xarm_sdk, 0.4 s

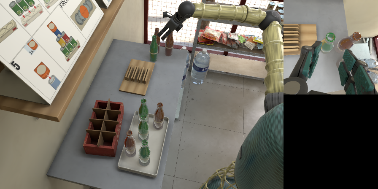R 711 -582 234, 49 -15 -86, -28 -96 1, 48. Camera 468 631 1167, 19 -60 -77, -95 -30 0
arm.set_servo_cartesian([711.2, -582.3, 234.5, 179.0, -30.7, -15.6])
arm.set_gripper_position(364)

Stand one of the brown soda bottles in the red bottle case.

arm.set_servo_cartesian([692.2, -665.3, 237.8, 179.9, -35.3, -20.3])
